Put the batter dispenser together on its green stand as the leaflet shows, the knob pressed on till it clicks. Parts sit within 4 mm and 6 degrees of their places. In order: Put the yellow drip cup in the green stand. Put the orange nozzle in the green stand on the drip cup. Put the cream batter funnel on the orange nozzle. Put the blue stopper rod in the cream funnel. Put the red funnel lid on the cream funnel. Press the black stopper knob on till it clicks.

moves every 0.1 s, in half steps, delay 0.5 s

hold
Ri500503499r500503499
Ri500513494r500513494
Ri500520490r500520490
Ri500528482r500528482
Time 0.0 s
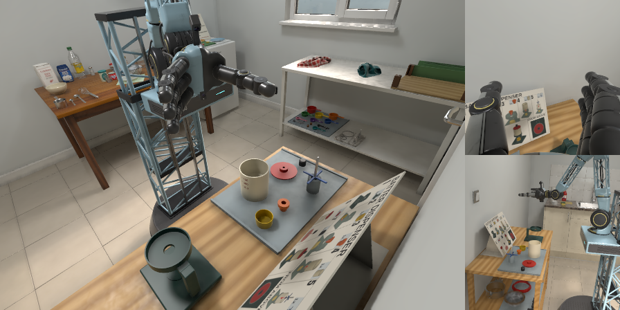C536 R491541349535512407407500464152t500408676i530590678m500590678r470590678e444439477

Ri500522485r500522485
Ri500515489r500515489
Ri500507494r500507494
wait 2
R504510500500496502500t500504500m500497500
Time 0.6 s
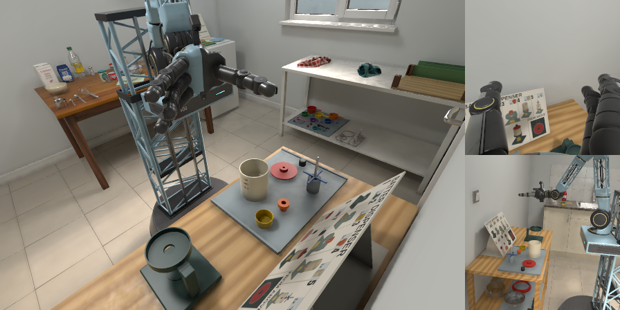C536 R491541349535512407407500464152t500407676i530617663m500590678r470617663e444439477

R508526502500492502500t500507500m500493500
R512540502500488504500t500510500m500490500
R514548503500486504500t500511500m500490500
R516554503500484506500t500510499m500490499
R518562503502482506500t500508499m500489499
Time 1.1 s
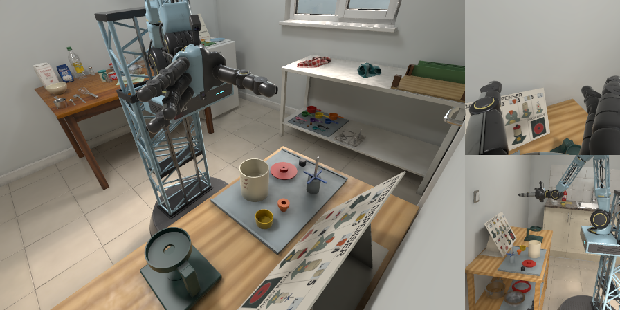C536 R491541349536512407407500464152t500407676i530620661m500590678r470620661e444439477

R518566505502480506500t500506499m500489499
R518566505500478506500t500506500m500490500
R518566507500478506500t500507500m500490500
R520566507500478506500t500508500m500489500
R518566509500478508500t500509500m500488500
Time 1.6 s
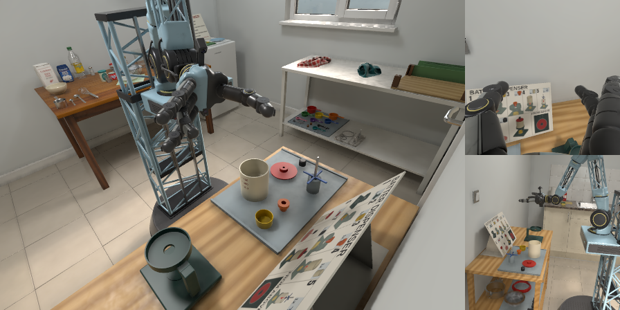C536 R496555350547515413413495452126t500423676i530620661m500573678r470620661e450442463

R518566509502478508500t500509500m500494500
R516564511502476506500t500509500m500494500
R516562511502476506500t500508500m500496500
R514562511502476508500t500509500
R513562513500478508500t500499500m500499500
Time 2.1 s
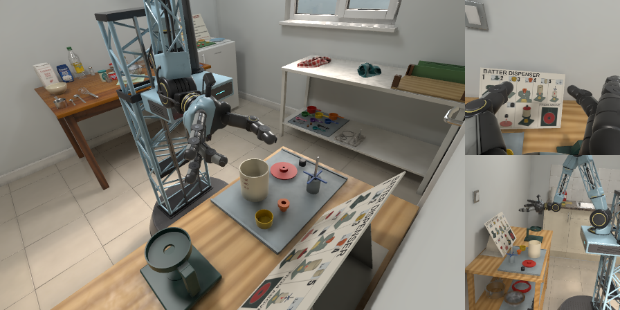C536 R501573353562518424424490435101t500432676i530620661m500557678r470620661e456451443

R512558512500478508500t500506500i500503497m500485499r500503497
R511556514502476508500t500499500i500505496m500499501r500505496
R509552516502476508500t500503500
R509552516502478508500t500501500m500505501e512536460
R509550516500478508500t500504500i500504496m500503500r500504496e514536463
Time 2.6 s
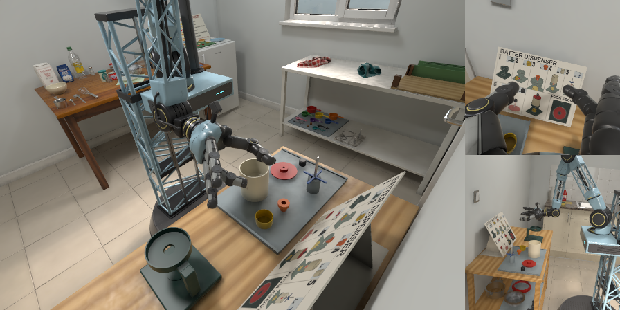C536 R506590356575524439440486421085t500443676i530620661m500551678r470620661e458461426

R509550516500476508500e511536464
R507552518502478506500
R507556522502482506500i500504496r500504496
R509560524500482506500
R509562526500482506500
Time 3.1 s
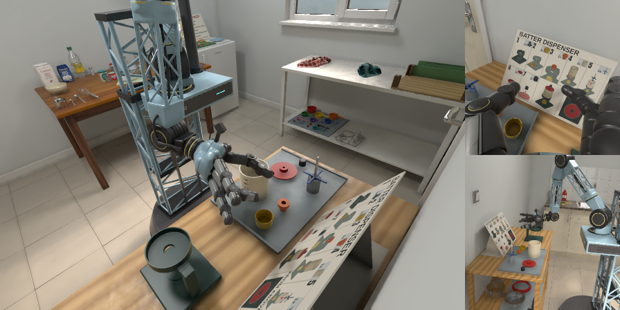C536 R509605360585530456459483410081t500444676i530623659m500549679r470623659e461471414

R507564524502480506500
R507562522502480508500
R507558518502480508500
R505550514500478508500
R504542510500480508500
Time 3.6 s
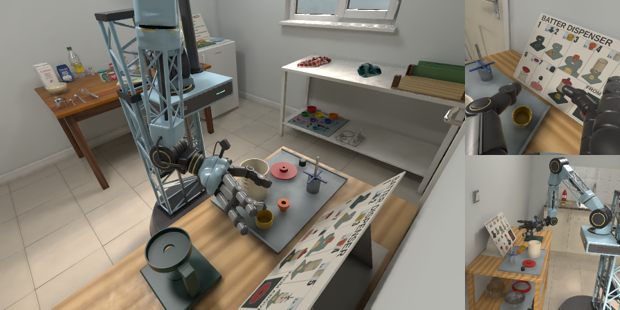C536 R511620367589535472477481405079t500447676i530622660m500550678r470622660e464483404

R504536508502482506500e520526489
R502526504502486506500
R500520502500490504500
R500510500500492502500
R500506500500496502500
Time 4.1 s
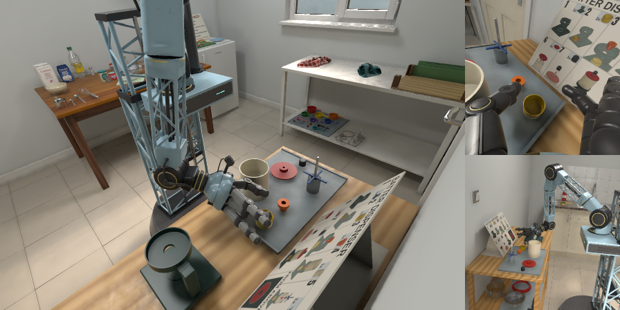C536 R513635372591541489497481402079t500447676i530622660m500550678r470622660e467494397

R502502500
hold
hold
R500502500i500503497r500503497
R496516500500498500500t500504500m500496500
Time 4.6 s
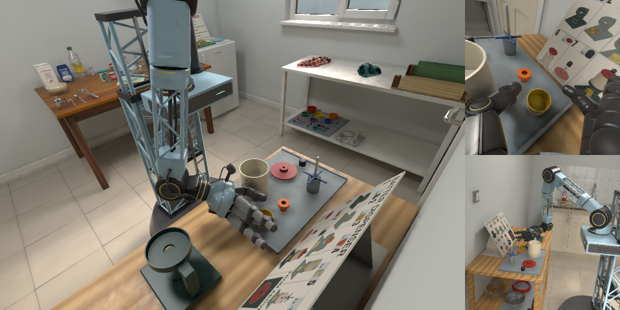C536 R513640372590544497506481402079t500447676i530622660m500550678r470622660e470497395

R492530498t500507500m500493500
R492534498t500510500m500490500
R496530500t500512500m500489500
R498528500t500512500m500488500
R498526498t500512500m500494500
R498516500t500505500m500494500
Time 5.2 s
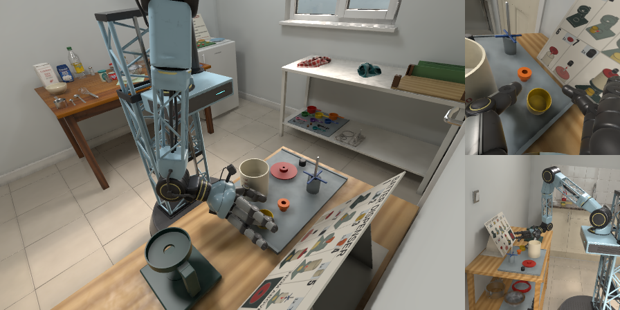C536 R513642372590544498507481402077t500448676i530621660m500548678r470621660e470501394

Rt500502499i500503497m500494498r500503497
Rt500503499i500501499m500488497r500501499
Rt500507498i500496503m500484496r500496503
Rt500508498i500494505m500486497r500494505
Rt500510498i500493505m500486497r500493505
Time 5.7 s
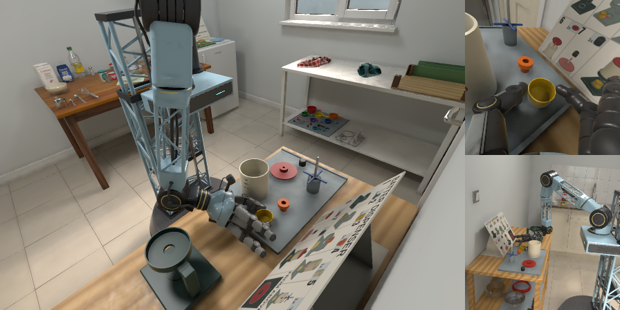C536 R512650372590544498507481402052t500462676i530621660m500537679r470621660e470507390

Ri500495503r500495503
Ri500496503r500496503
R500496500i500493504r500493504
R500472500500502500500
R498446500500506500500i500497502r500497502
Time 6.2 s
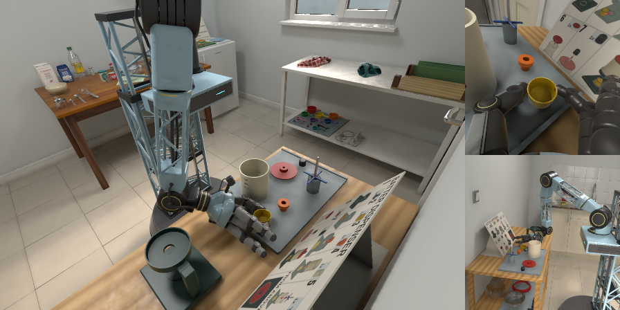C536 R512650372590544498507481402048t500462676i530614666m500533678r470614666e470507390

R486430499500516500500i500496502r500496502
R470426499500526500500
R444428494500528500500
R424432489500526500500i500497501r500497501
R413438484500522500500i500496502r500496502e453448530
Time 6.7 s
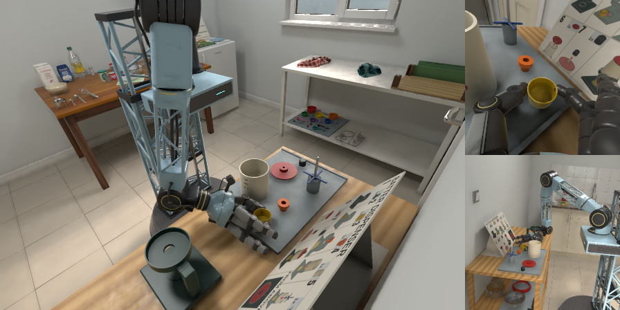C536 R512646372590544497506481402048t500463676i530604672m500533678r470604672e469501393

R409442484500518498500e453454526
R407446484500514498500i500496502r500496502
R405448482500514500500
R405450482500514500500
R407450484500514500500
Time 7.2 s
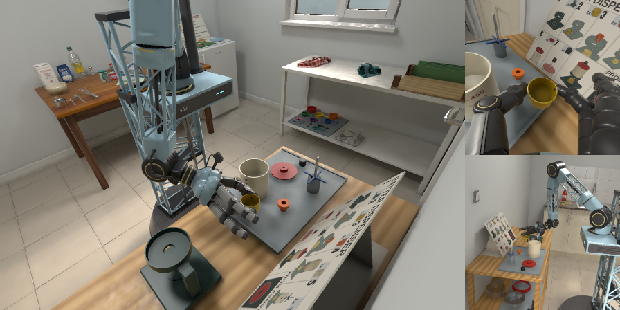C536 R498627370587544477484481403048t500463676i530600674m500534678r470600674e459483403

R405454484500516500500
R401458484500518500500
R399470484500524500500
R399482482500528500500
R409510484500532498500
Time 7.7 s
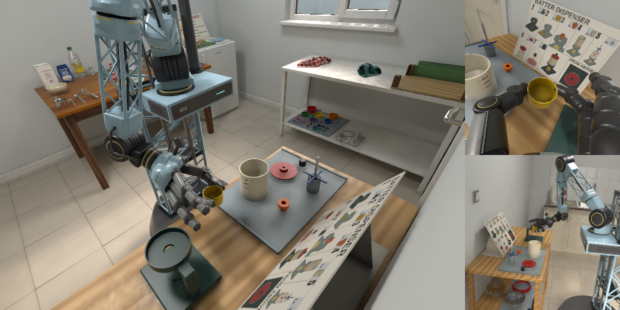C536 R473613366583544465470481407048t500463676i530596676m500534678r470596676e446472411

R424540487500534500500e475534463
R452576492500534500500e489562437
R480598497500532500500e495584420
R496610502500528500500
R502610500498524502500
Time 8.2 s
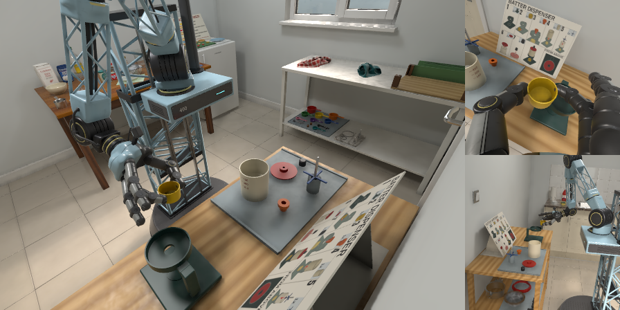C536 R446605361573544448451481415048t500463676i530596676m500534678r470596676e434468414

R510600492500520502500
R517584485500516500500
R521556477500510500500
R521534473e525532483
R515516481
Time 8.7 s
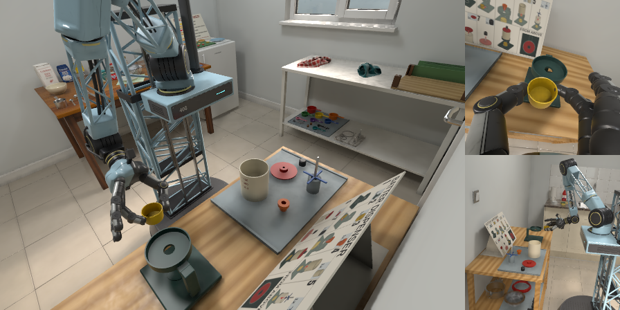C536 R436627359556544430429482432048t500463676i530596676m500534678r470596676e431490394

R508508492
hold
hold
hold
R511502482504500496500
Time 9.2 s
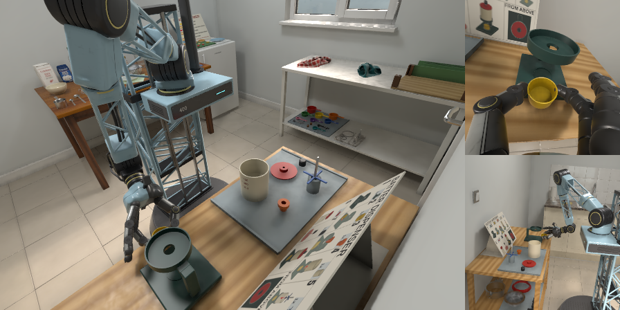C536 R440644354550543425423482439048t500463676i530596676m500534678r470596676e435503386

R520506463508500494500
R526508451510500492500
R528506451508500494500
R524504459506500496500
R521502471
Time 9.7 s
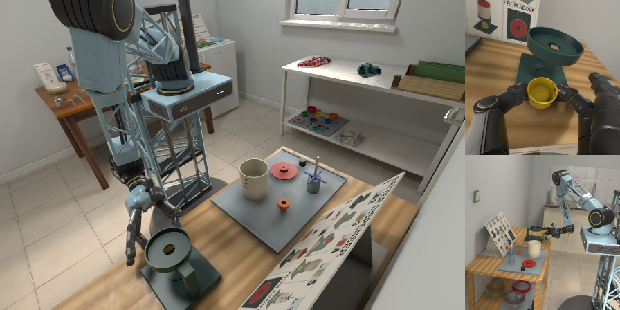C536 R441644353549544425423482439048t500463676i530596676m500534678r470596676e435503386

R513500483
R506500492
hold
hold
hold
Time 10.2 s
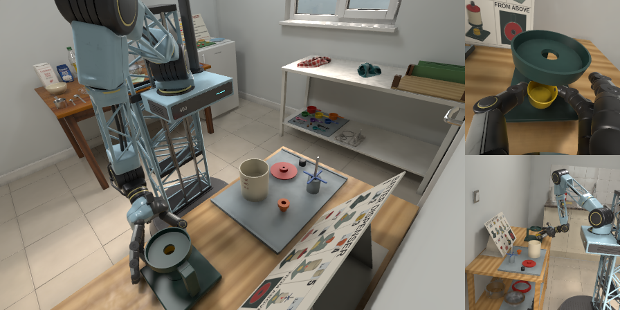C536 R447646341552546428422490438048t500463676i530596676m500534678r470596676e438502387

R504500492
R509500486
R509502486
R506506490
R504508492
R502506494
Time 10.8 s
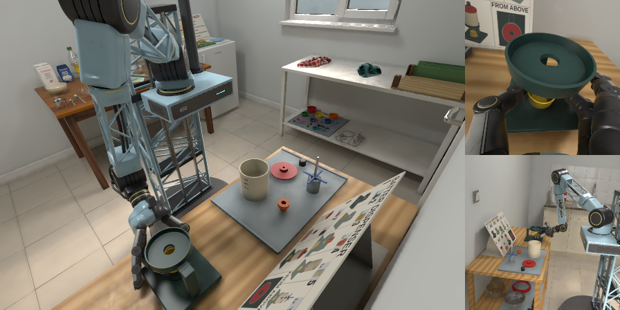C536 R449646339552546428422490438048t500463676i530596676m500534678r470596676e439501387

R502504496
R502502498
hold
hold
Rt500505499m500493499
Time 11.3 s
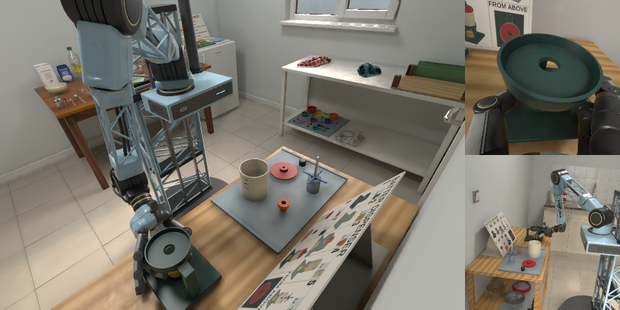C536 R451648336552546428422490438048t500463676i530596676m500534678r470596676e440503387

R502498498t500501500m500499500
Rt500499500m500501500
Rt500499500
R500500500t500499500m500501500
Rt500498500
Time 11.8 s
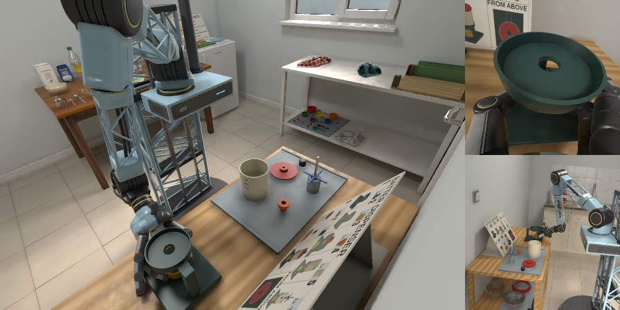C536 R451648336552546428422490438048t500463676i530596676m500534678r470596676e440503387

Rt500495500i500502499m500505500r500502499
Rt500492500i500515492m500508500r500515492
Rt500494500i500517490r500517490
Ri500516490r500516490
Rt500499500i500514490r500514490
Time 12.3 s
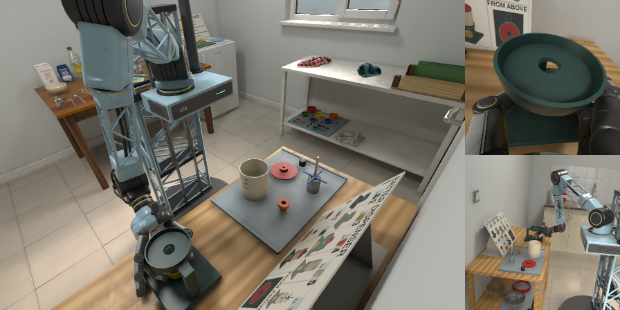C536 R451648336552546428422490438052t500461676i530596676m500536678r470596676e440503387

R491496514i500513490r500513490e502500500
R477492535
R462486556
R451480572i500502498r500502498
R453462570502500502500
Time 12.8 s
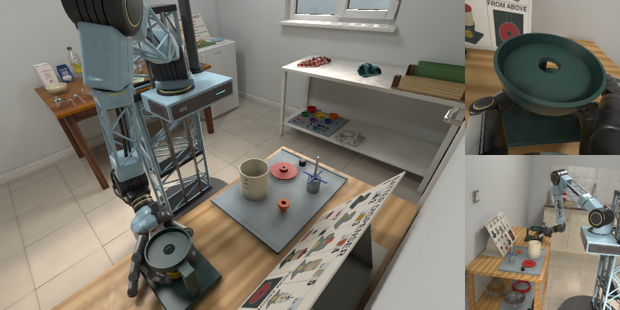C536 R451648336552546428422490438066t500454676i530615665m500543678r470615665e440503387

R464436555506498504500i500501499r500501499e488428546
R481418531508496504500e507404566
R494414512510496506500e517396579
R502416500510496508500e522396587
R520420499512496508500
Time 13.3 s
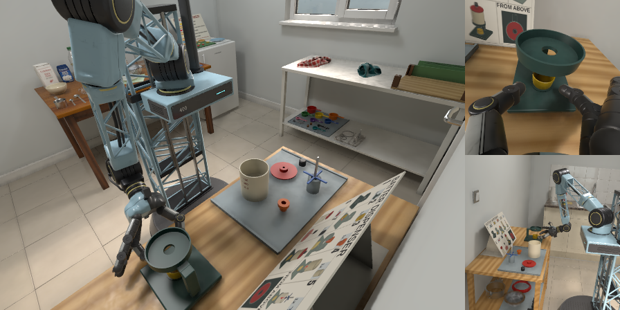C536 R441643350551547428422490438066t500454676i530624658m500543678r470624658e434498389

R534426497514496509500
R552436494514496511500
R576454493515496513500
R598474494515496513500
R608490492512498510500
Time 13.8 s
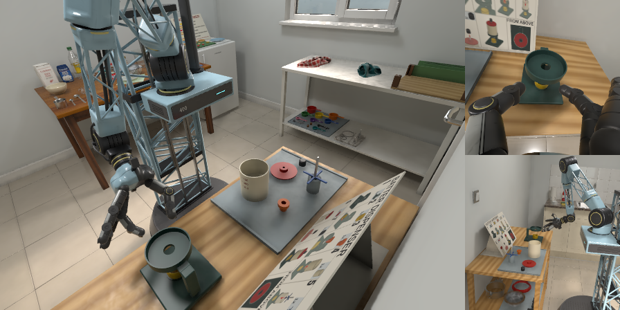C536 R440621355550556434424491435066t500454676i530624657m500544678r470624657e438472410

R606502494512498508500
R606510500512496508500
R606512508512496510500
R605514516512498510500e553498524
R603514524512498508500e551498524
